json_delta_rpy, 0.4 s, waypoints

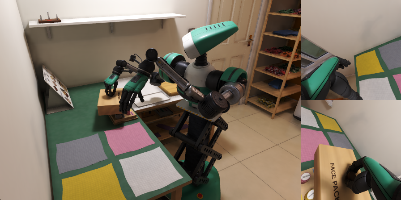R 336 -495 175, 9 -4 -99, 98 18 8, 13, tips 15 33 124, 24 61 124, 5 63 125, -10 43 56, -22 42 51. L 566 -4 376, 0 1 -100, -100 0 0, 96, tips 15 12 123, 21 -106 124, 4 -106 125, -13 -107 122, -28 -104 102. Base. Camera 1072 603 815, -63 -62 -47, -70 71 0

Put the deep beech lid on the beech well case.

{"right": {"position": {"x": -45.8, "y": 9.6, "z": -1.5}, "rotation": {"roll": 0.4, "pitch": 0.4, "yaw": 18.5}, "grip": 0.00, "thumb": {"thumb_x": 2.1, "thumb_y": 21.6, "thumb_z": -7.7}, "index": {"index_x": -2.6, "index_y": -11.3, "index_z": -3.6}, "middle": {"middle_x": 0.0, "middle_y": -12.7, "middle_z": -5.8}, "ring": {"ring_x": -0.1, "ring_y": 0.2, "ring_z": -0.4}, "little": {"little_x": 0.4, "little_y": 0.0, "little_z": 0.1}}, "left": {"position": {"x": -0.1, "y": 0.3, "z": 0.1}}}
